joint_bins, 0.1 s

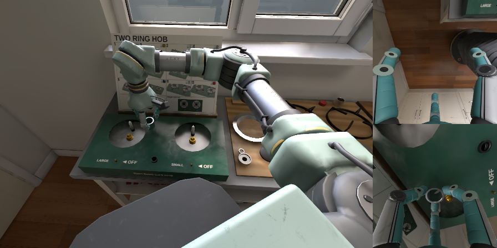R joints 86 22 -84 92 -133 117 113, 522 -77 113, 0 -1 -100, -12 99 -1, 31, tips 0 -25 146, 21 12 147, -17 10 146. L joints 125 64 -104 106 -117 129 -94, 419 371 285, 0 0 -100, 0 -100 0, 142, tips 0 82 147, 71 -41 147, -71 -41 147. Torso joints 305. Base. Head -25 49. Camera 97 -32 557, 59 -28 -75, -43 -90 0

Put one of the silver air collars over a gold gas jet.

127 116 127 114 127 126 127 29 128 128 128 128 128 128 128 128 128 128 128 128 128 128 128 128 255 128 128 128 128 128 128 128 128 128 128 128 128 128 128 128
